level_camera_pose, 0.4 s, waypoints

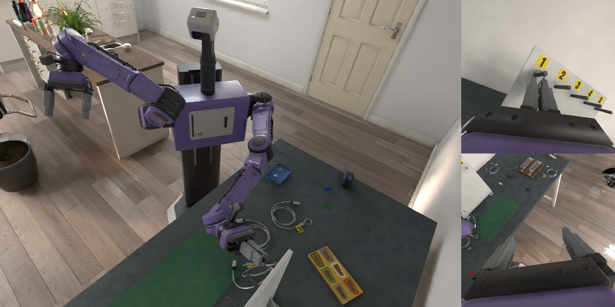R -466 457 667, -1 75 -66, -100 -4 -3, 94. L 122 664 336, 60 -31 -74, -80 -34 -50, 10. Base. Camera 886, 4 66 75, 100 -6 0
R383614417499575434400496497094 L531666334560469426420466450010 B500500500

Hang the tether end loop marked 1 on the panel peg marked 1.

L531667333559469426420466450000
